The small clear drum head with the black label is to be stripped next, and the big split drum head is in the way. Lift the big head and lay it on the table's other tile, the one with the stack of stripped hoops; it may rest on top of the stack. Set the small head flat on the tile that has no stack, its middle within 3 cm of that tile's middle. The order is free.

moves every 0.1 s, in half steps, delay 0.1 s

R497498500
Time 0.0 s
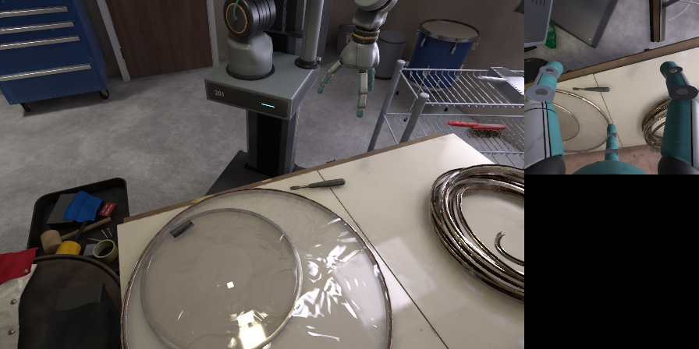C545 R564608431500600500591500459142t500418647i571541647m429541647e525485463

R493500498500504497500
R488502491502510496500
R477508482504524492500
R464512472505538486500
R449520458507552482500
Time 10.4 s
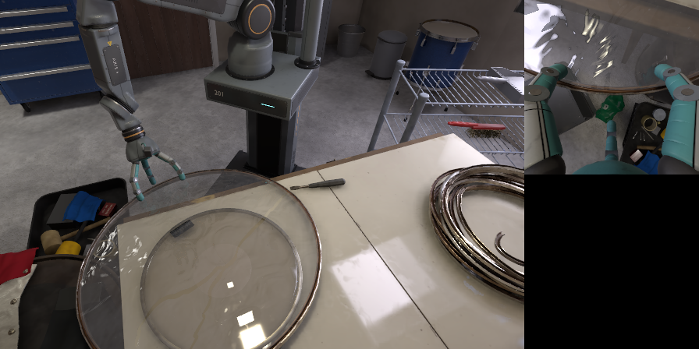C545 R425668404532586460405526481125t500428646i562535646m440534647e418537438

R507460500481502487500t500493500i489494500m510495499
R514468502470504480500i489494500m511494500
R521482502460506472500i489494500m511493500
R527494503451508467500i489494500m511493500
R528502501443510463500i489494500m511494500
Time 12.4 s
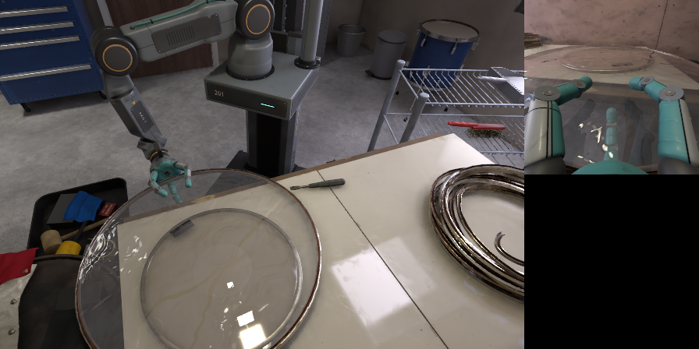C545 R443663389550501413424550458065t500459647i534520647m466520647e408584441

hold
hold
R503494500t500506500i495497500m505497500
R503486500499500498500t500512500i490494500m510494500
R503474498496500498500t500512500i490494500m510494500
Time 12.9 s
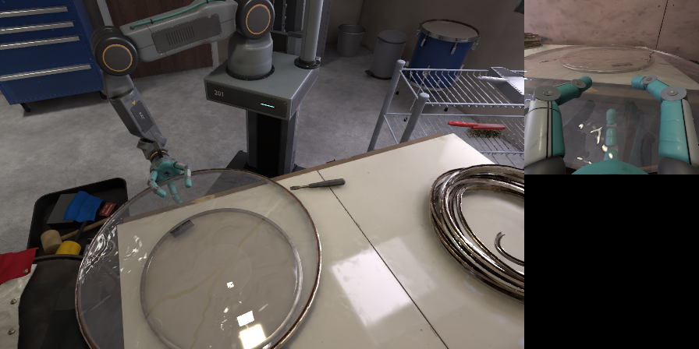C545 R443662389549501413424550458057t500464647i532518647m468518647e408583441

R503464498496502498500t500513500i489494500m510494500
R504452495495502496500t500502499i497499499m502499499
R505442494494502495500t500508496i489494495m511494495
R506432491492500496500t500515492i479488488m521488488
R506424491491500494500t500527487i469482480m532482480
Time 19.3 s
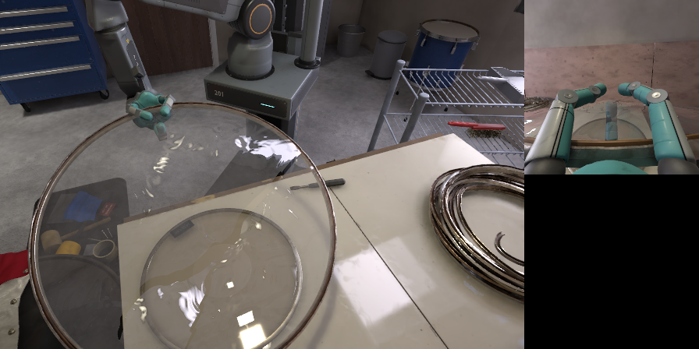C545 R448594381545465418433547443020t500483647i517510646m485509641e421538434

hold
hold
R501494502
R506492501492498496500
R514488502489496496500
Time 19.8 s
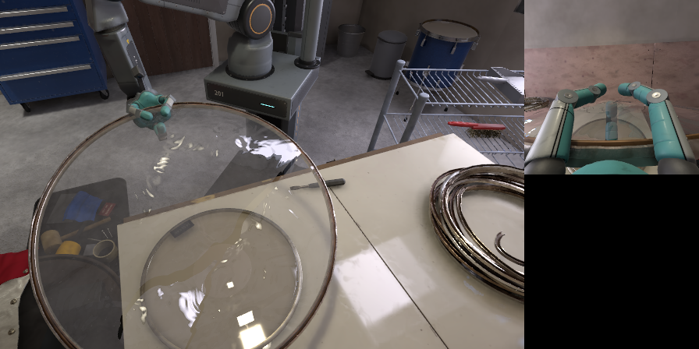C545 R448594381545464418433547443020t500483647i517510646m485509641e421538434

R528484501491492494500
R544478502492488496500
R563472501492484496500
R578466502492480496500
R596462502492474496500
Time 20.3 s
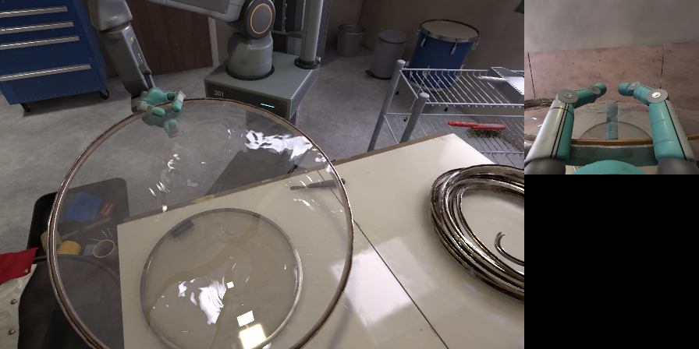C545 R458591382552463423438547437021t500483647i517510646m485510642e426535430

R607458501492472496500
R618458498492470496500
R624460496492468496500
R628466495492468496500
R631470496492468496500
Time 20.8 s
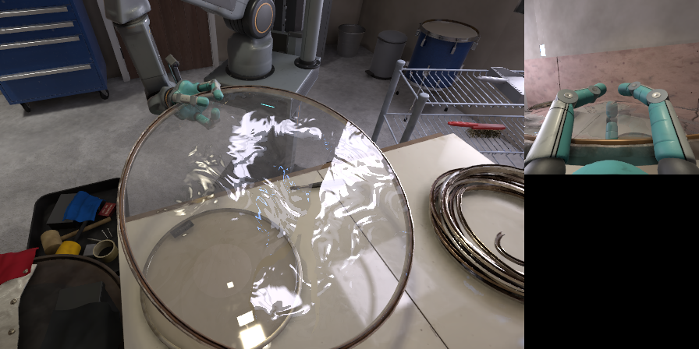C545 R484583381567463435453546425021t500483647i517510646m485509642e441528421

R632476494492468496500
R633480492494468495500
R634486490494468495500
R635488488494468495500
R635490488494470495500
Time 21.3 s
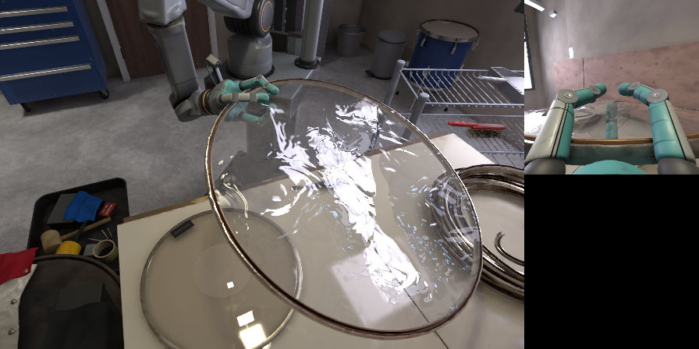C545 R513581380580463453471546416021t500483647i517510646m484509642e462525410

R635494488494470495500
R635498488495470494500
R634502486495470494500
R634506486496470491500
R634510486496472491500
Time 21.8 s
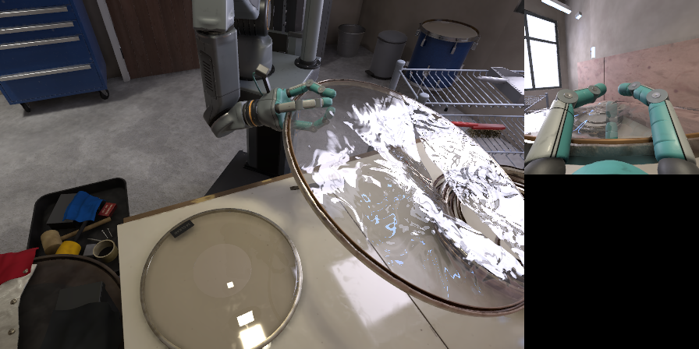C545 R542582377588463472491545411021t500483647i517510646m484509642e487527403

R634514483496472488500
R634516483496472488500
R631518483496472488500
R629520482497474490500
R623522481499476488500
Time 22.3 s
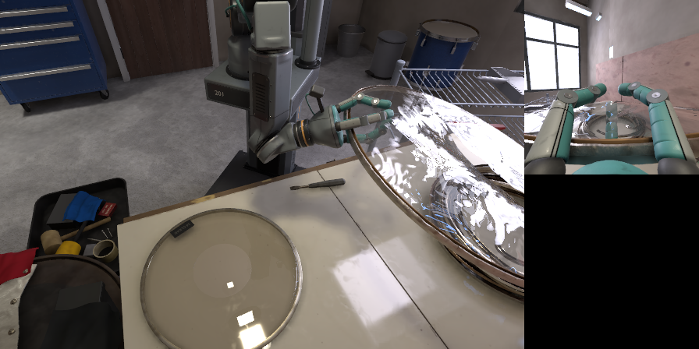C545 R570586374591460492511543411021t500483647i517510646m484509642e509536400

R616526482499476488500
R607532483499478488500
R598536485499480488500
R582542487500484490500
R566546489500488490500
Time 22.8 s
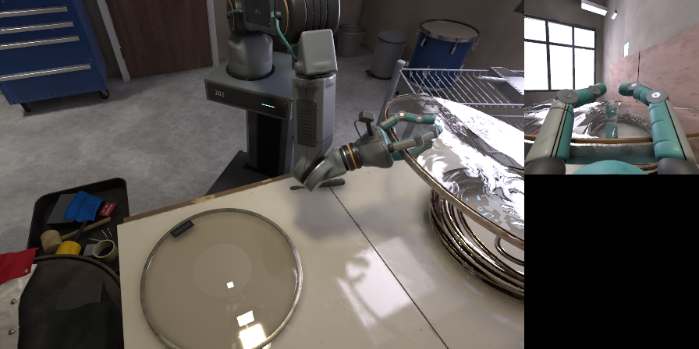C545 R593594371590457507527543414021t500483647i517510646m484509642e525550399

R546552491501492492500
R530554493500496493500
R514554495500498497500
R503554498500500500500
R494554499499500506500
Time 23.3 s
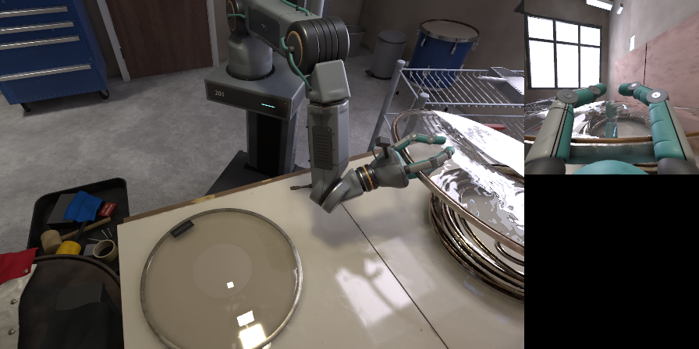C545 R600606369590458511531543415021t500483647i517510646m484509642e529563398

R490552500499502508500
R488550501498502514500
R488548501497502517500
R489546498499500518500
R489546498499500518500t500497499i501498502m514493490
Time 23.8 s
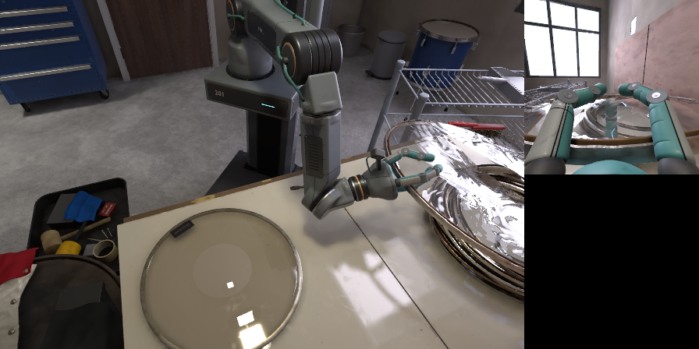C545 R598618369595470511524545414016t500483647i516510646m490506640e526567396

R490542500499500518500t500495499i501497503m514493490
R491540502497500517500t500494499i500496503m513493490
R494534502506502518500t500498500m513493489
R494528502506502515500t500502501i497500499m513493489
R496516501i497503497m512493488
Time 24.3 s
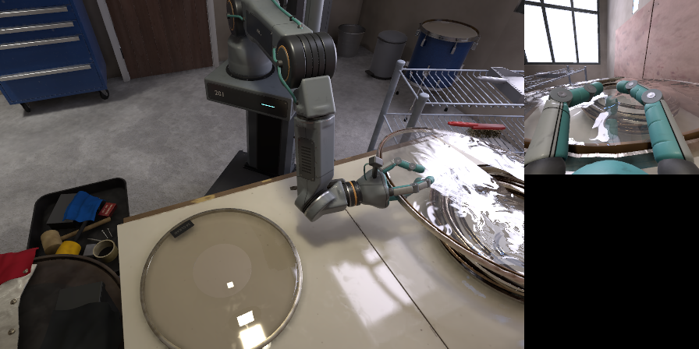C545 R597627369598483510517549414012t500478646i517507649m498501634e524567396

R496506501501500504500i501508498m512493488
Ri504510499m512493488
Rt500501500i503511498m511493488
R498498501500500500500i499508498m511493488
Ri495502498m511493488
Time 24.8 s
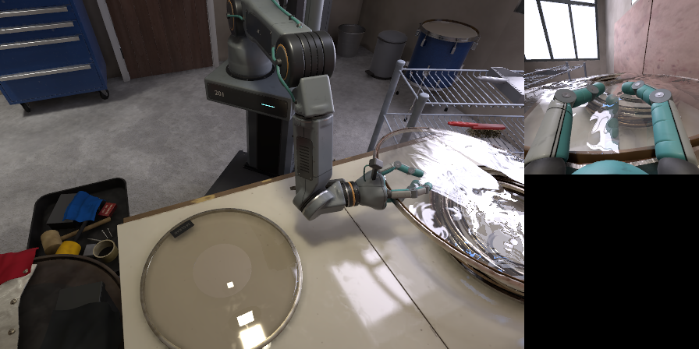C545 R596629369598485510516549414016t500480647i521516646m501500631e524567395

Ri491496499m511493488
Ri494494501
Ri495491501
Ri496490501
Ri494491499
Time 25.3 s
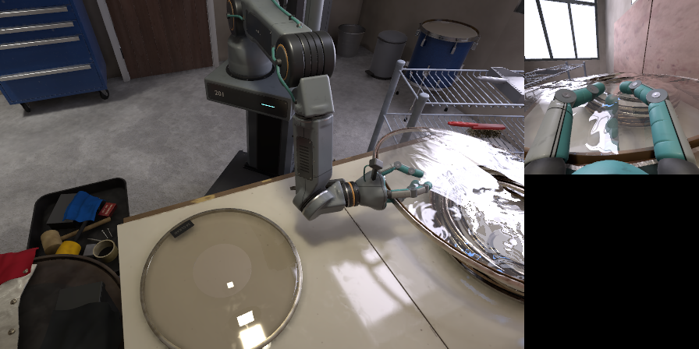C545 R596629369598486510516549414012t500480647i519508648m501499630e524567395

Ri491494497m511494487
R498500501500500500500i490499496
R497504502500500503500i493507497
R497516502499500508500i497514498
R497526502499500513500i501516498
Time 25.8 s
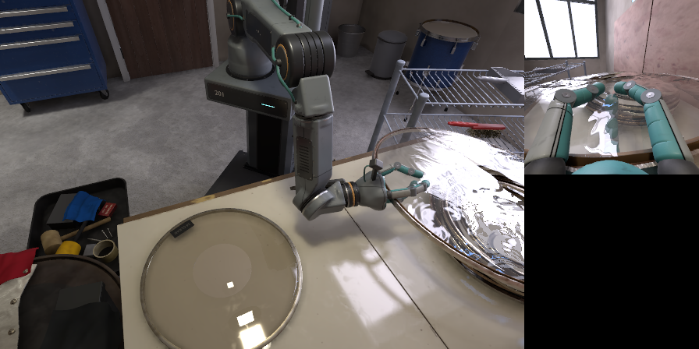C545 R596630369599488510515549414010t500480647i516506647m502500629e524567395

R497538502499500518500i501516498
R497544502498498521500i500514498
R495544504499498523500i496508499m510493487
R495542504498498521500i492501500
R497532502499500518500i494495500
